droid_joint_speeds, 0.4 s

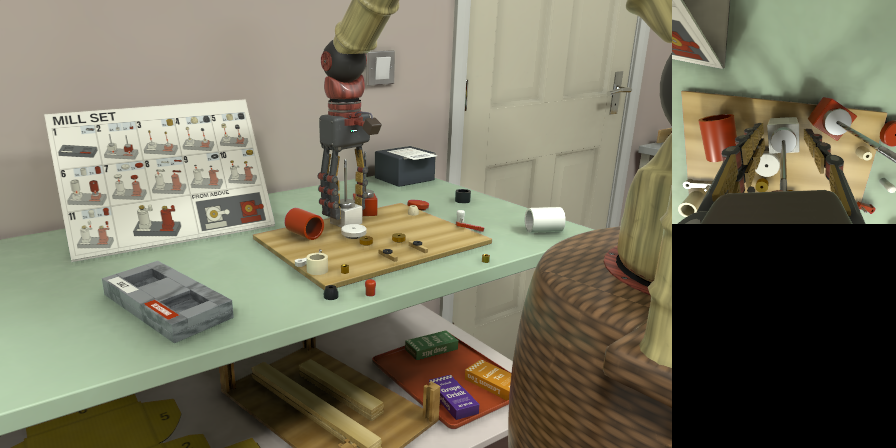R joints 3 35 24 77 0 44 -8, 694 -37 913, 0 0 -100, 7 -100 0, 64. Torso joints 267. Camera -176 615 1253, 77 -55 -33, -59 -81 -2

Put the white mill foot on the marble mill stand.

[0.00, 0.00, 0.00, 0.00, 0.00, 0.00, 0.00, 0.68, 0.000]
